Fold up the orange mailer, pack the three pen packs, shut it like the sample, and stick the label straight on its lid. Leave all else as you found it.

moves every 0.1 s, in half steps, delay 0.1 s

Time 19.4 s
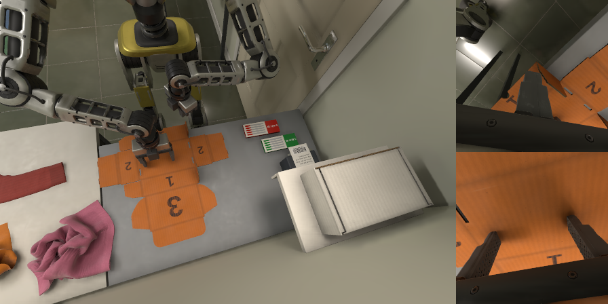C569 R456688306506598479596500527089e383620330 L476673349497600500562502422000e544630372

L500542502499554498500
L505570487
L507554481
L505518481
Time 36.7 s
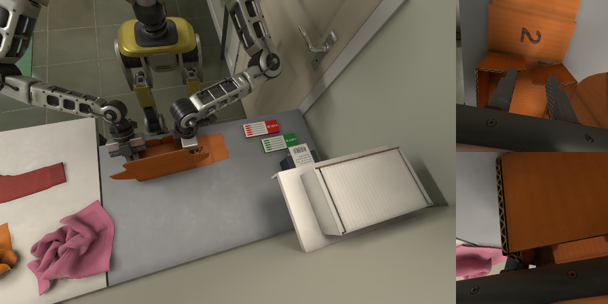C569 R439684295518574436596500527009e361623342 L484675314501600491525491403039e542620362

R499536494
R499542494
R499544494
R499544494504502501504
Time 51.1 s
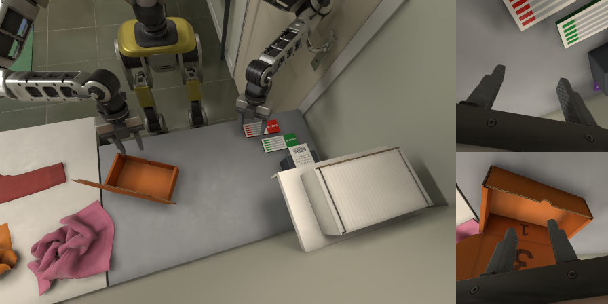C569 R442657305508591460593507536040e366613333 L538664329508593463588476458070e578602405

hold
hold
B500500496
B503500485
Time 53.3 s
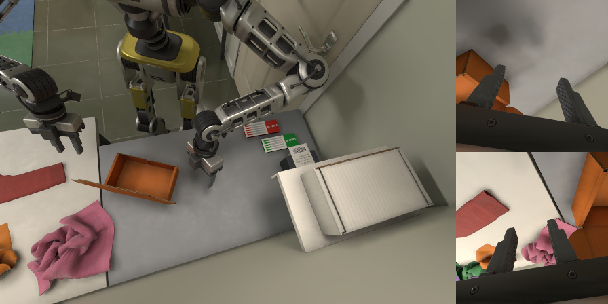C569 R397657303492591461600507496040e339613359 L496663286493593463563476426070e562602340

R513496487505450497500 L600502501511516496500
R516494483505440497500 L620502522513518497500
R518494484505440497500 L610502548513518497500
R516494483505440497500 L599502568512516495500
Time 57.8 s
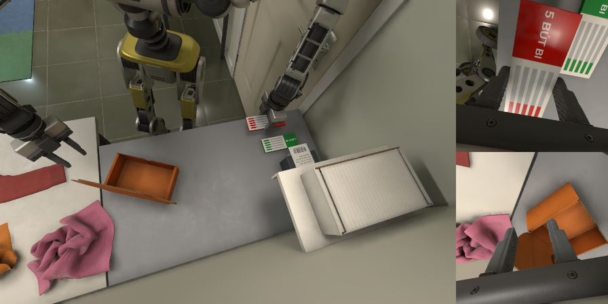C569 R404655296527594477565500576040e337607358 L554674344495600499522500402057e572560384

hold
hold
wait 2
L500500502
hold
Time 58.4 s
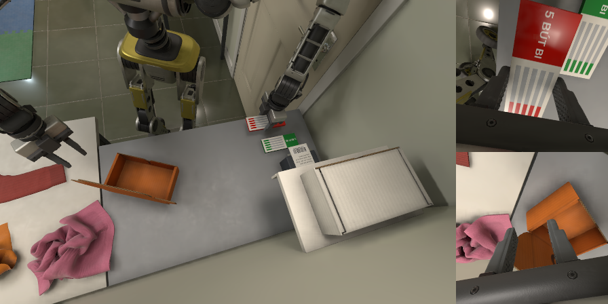C569 R404655296527594477565500576040e337607358 L554674344495600499522500402057e572560384

hold
hold
L500478500
L494460492
L462464462
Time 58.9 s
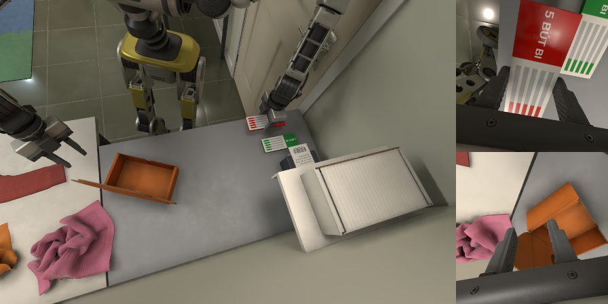C569 R404655296527594477565500576040e337607358 L554672344495600499522500402057e572559385

L427478427
L408486411498502500500
L404488410496504501500
L401492413494506501500
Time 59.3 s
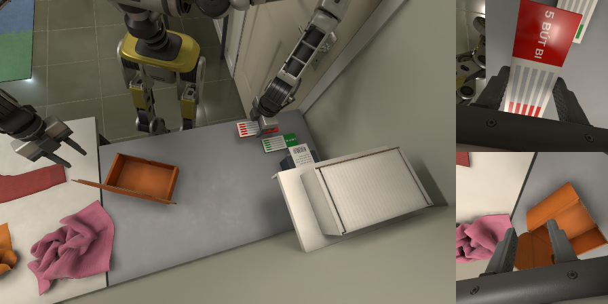C569 R404655296527594477565500576040e337607358 L541666331495600499521500402057e574565379

L399496415494506501500
L396500418494508501500
L395500422492510500500
L392500427490512500500e457586404
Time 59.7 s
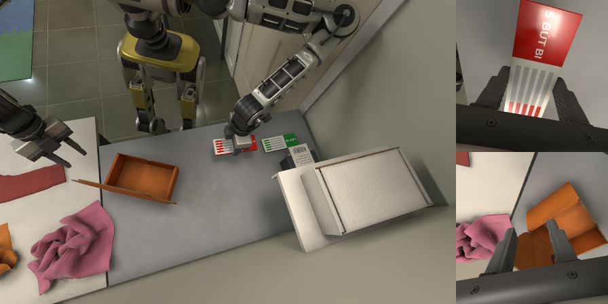C569 R404655296527594477565500576040e337607358 L519665313494600495516496401057e573585360

L388500433490514500500
L383500438488516499500
L379500445485516501500
L378500453485518501500
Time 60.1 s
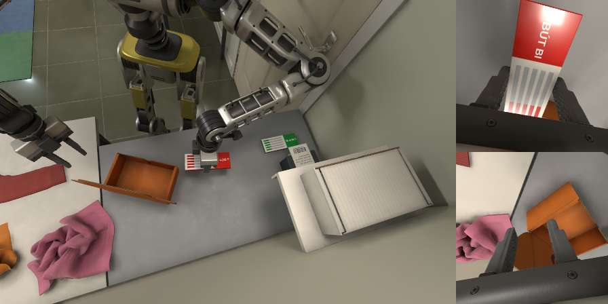C569 R404655296527594477565500576040e337607358 L495665298494599488506488401057e561603339

L375498462483522502500
L371498474479526501500
L370502486480526499500
L373514491488520499500
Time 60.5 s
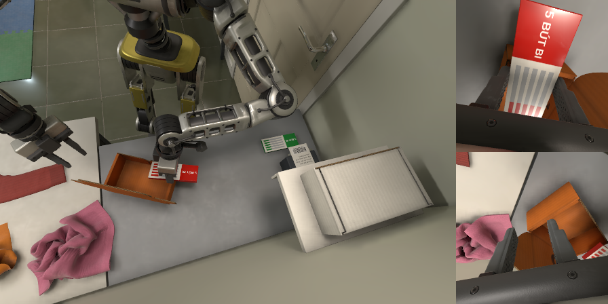C569 R404655296527594477565500576040e337607358 L468665290491597477491476403057e542613324

L384536493502514499500e396524463
L425578495524508495500
L468608495539502493500
L494592499530500497500
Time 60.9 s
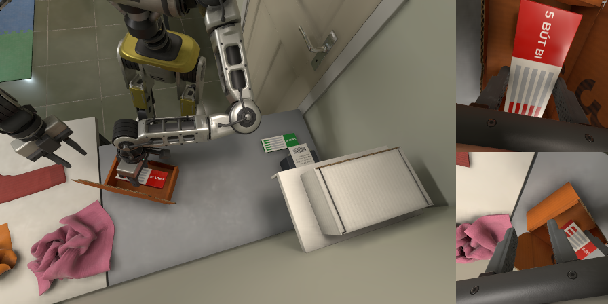C569 R404655296527594477565500576040e337607358 L445674288491598480479478405057e520619316

L502554500
L503522503
L501506502500500500500
hold
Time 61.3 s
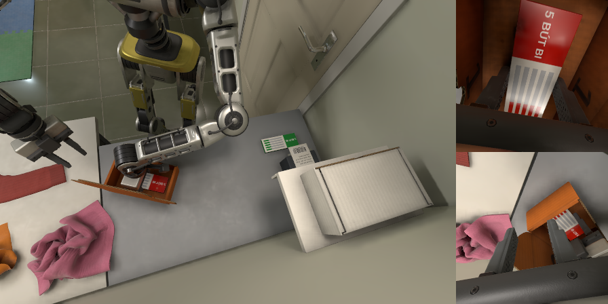C569 R404654296527594477565500576040e337607358 L444687288492599493479491403057e515624318

hold
L500498500500500500511
L500488498498500500500
L505448497485500503500
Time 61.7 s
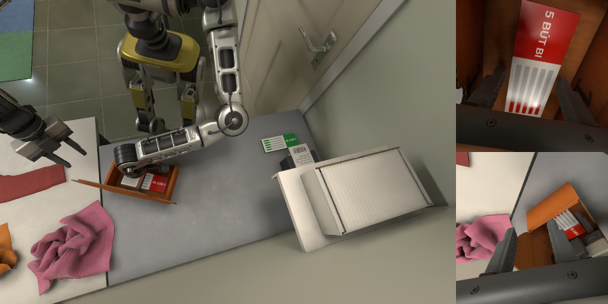C569 R404655296527594477565500576040e337607358 L444687288493599493479491403068e515624318

L513410497474500506500
L537402499470500507500
L565418505472498506500
L592454522487494501503
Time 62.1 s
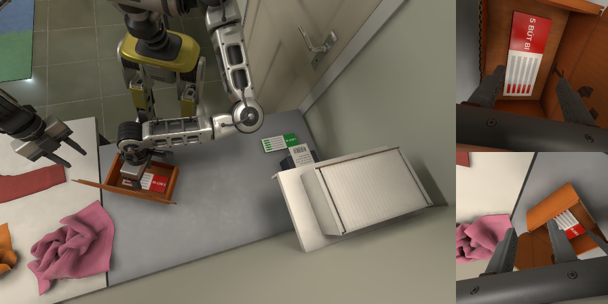C569 R404655296527594477565500576040e337607358 L448672287489597477479475405068e524619317

L611486536503488497500
L618500542509486496500
L618502542511486496500e595458557
L618502542511486496500
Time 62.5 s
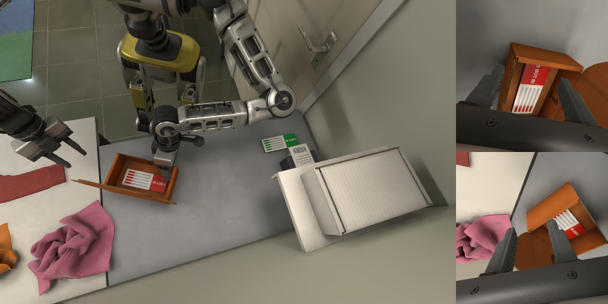C569 R404655296527594477565500576040e337607358 L473666295492596474487473405071e545613326

L618502542512486495500
L618502542512486495500
L618500542512486495500
L618500542511486496500
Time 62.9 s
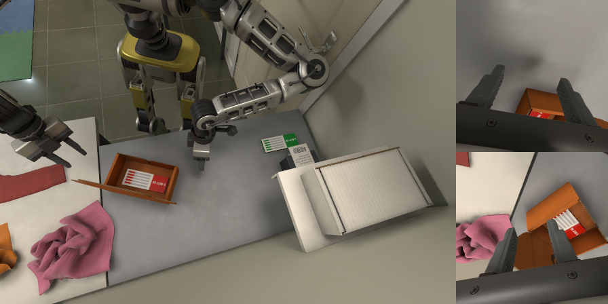C569 R404655296527594477565500576040e337607358 L498666304498598481497481402071e563602341

L618502542509486496500
L618502540510486494500
L618500540512486495500
L618500540511486496500
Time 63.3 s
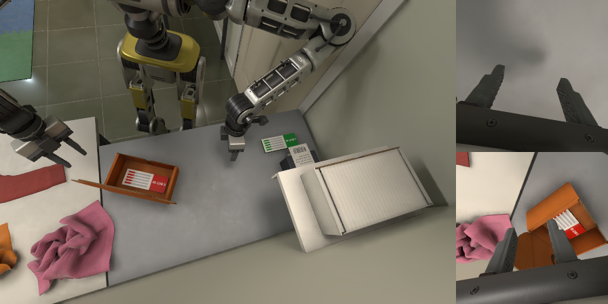C569 R404655296527594477565500576040e337607358 L524666313502599488506488401071e573586360

L618500540511486496500
L616496540511486496500e500446562
L614490539510486494500
L614484539510486494500
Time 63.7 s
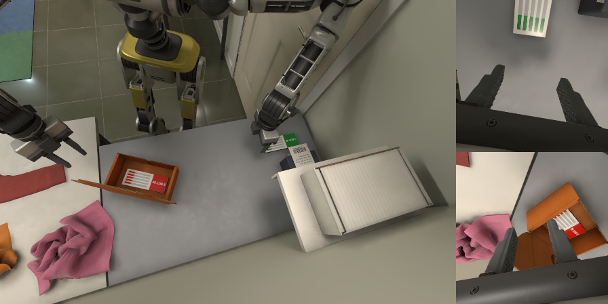C569 R404655296527594477565500576040e337607358 L549665321505600496517496402071e575572374

L606488537509488496500
L567540522505492497500
L523590507
L500574500502500500500
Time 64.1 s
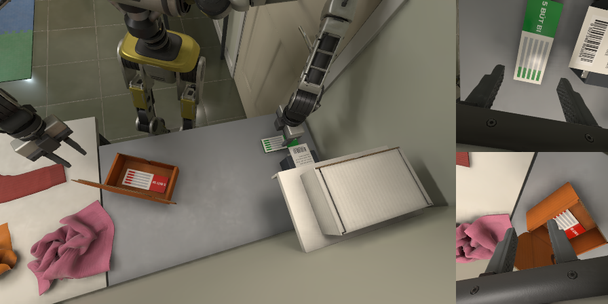C569 R404654296527594477565500576040e337607358 L567670328508600502524500403071e574565380

L498528500
hold
hold
hold
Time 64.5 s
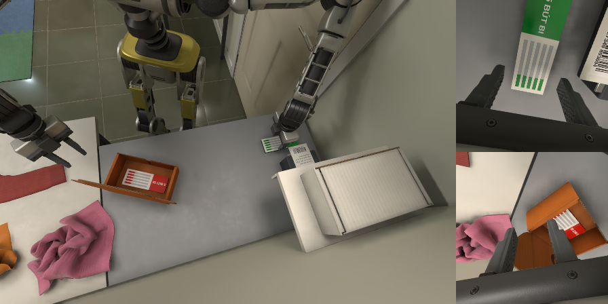C569 R404655296527594477565500576040e337607358 L567676328508600502524500403071e575570375

hold
L498498500
hold
L500498498
hold
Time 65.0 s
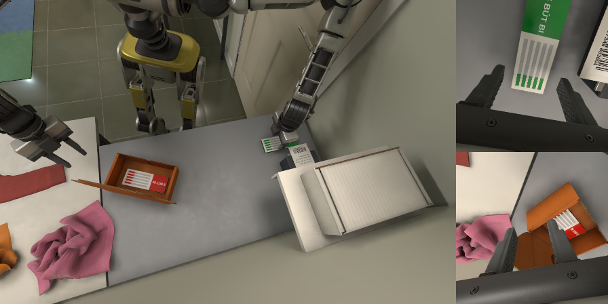C569 R404655296527594477565500576040e337607358 L567676327508600502524500403071e575570375

hold
hold
L502534500
L502566500
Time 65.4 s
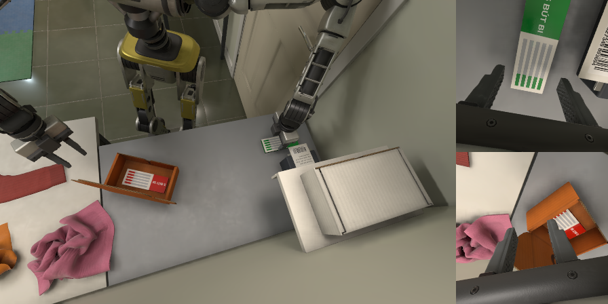C569 R404655296527594477565500576040e337607358 L567676327508600502524500403071e575570375

L500566500
L500544498
L500522500
hold
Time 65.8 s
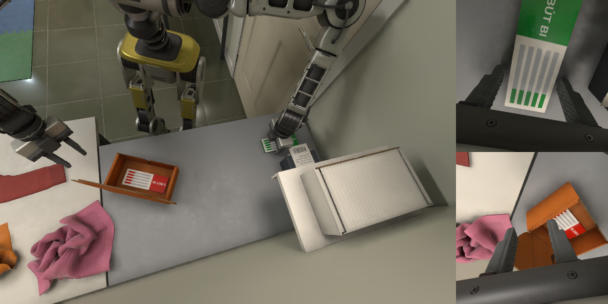C569 R404655296527594477565500576040e337607358 L567689327508600502524500403071e575577369

hold
L500498500498498500483
hold
L500500500500500500500
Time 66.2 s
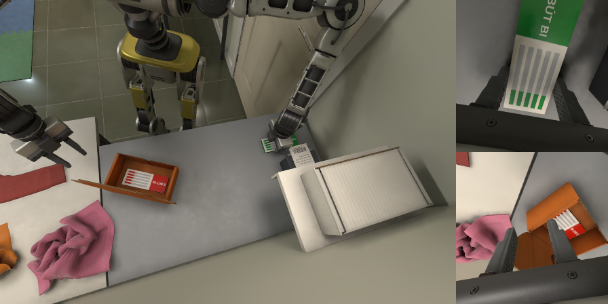C569 R404655296527594477565500576040e337607358 L567689327508600502525500403057e575577369

hold
L500498500
L500488500
L500472500
L498438500
L498412500e497456547
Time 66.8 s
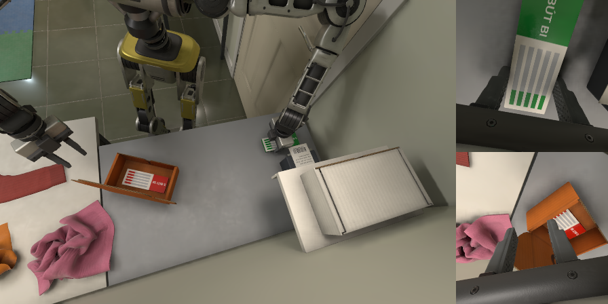C569 R404655296527594477565500576040e337607358 L567686327508600502525500403057e575575370

L498436501
L500478502
hold
hold
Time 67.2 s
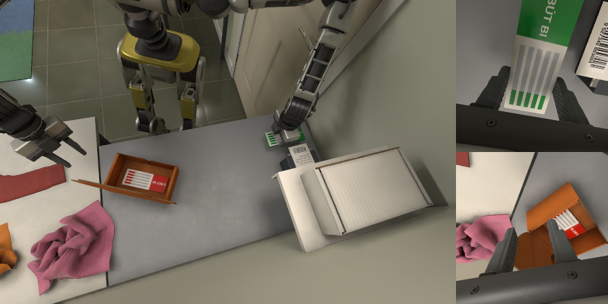C569 R404655296527594477565500576040e337607358 L567674327508600502525500403057e575569377

hold
R500500500
L500476500
L500432498
L474424490498502500500
